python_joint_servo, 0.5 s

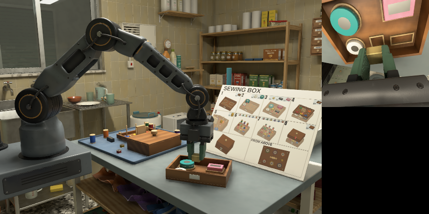R joints 47 41 89 0 50 -74, 411 -373 78, 0 1 -100, 46 -89 -1, 25. Torso joints 540. Base. Camera -229 -947 381, 64 75 -17, 76 -65 -2
arm.servo_j([0.816, 0.718, 1.556, 0.005, 0.873, -1.293])
arm.gripper.move(0.025)
torso.move(0.540)
base.move(0.000, 0.000, 0.000)

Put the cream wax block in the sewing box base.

arm.servo_j([0.835, 0.743, 1.565, 0.004, 0.831, -1.320])
arm.gripper.move(0.021)
